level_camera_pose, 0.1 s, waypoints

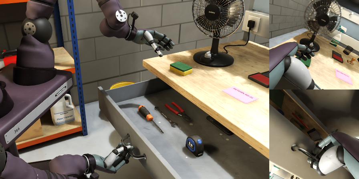R -20 663 765, 76 -32 57, 26 95 19, 0, tips 12 43 137, 21 43 140, 2 41 140, -13 54 137, -27 44 120. L 129 406 1083, 77 52 -38, -44 -1 -90, 114, tips 15 23 138, 21 -108 141, 4 -108 140, -13 -108 136, -28 -110 119. Camera 722, 0 48 88, 100 0 0
R495666441576468557526595519000t500500500i500500500m500500500r500500500l500500500 L532602521577552462456499410114t500500500i500500500m500500500r500500500l500500500

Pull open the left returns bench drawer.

R494667441576469557525595519001t507529486i498484491m503491494r501493497l500501501 L534604515577552462456499410094t500489502i500512500m500512500r500512500l500510502
